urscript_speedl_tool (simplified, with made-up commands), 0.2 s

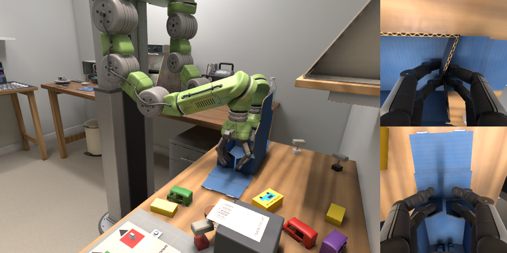R 158 365 665, 1 100 0, -87 1 50, 32, tips 19 -24 147, 18 24 147, -18 24 146, -18 -24 146. L 268 394 861, 1 100 0, 48 -1 88, 0, tips 18 3 142, 18 -11 144, -18 -4 144, -18 10 144. Base. Camera 1199, 1 34 94, 100 -3 0

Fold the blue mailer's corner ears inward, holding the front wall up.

right: speedl(in_tool([0.011, -0.004, 0.003, 0.00, 0.00, 0.00]), a=5)
right: rq_move(189)
right: set_thumb([0.000, 0.000, 0.000])
right: set_index([0.000, 0.000, 0.000])
right: set_middle([0.000, 0.000, 0.000])
right: set_ring([0.000, 0.000, 0.000])
left: speedl(in_tool([0.000, 0.006, 0.001, 0.00, 0.00, 0.00]), a=5)
left: rq_move(255)
left: set_thumb([0.000, 0.000, 0.000])
left: set_index([0.000, 0.000, 0.000])
left: set_middle([0.000, 0.027, -0.019])
left: set_ring([0.000, 0.000, 0.000])
set_base([0.000, 0.000, 0.00])
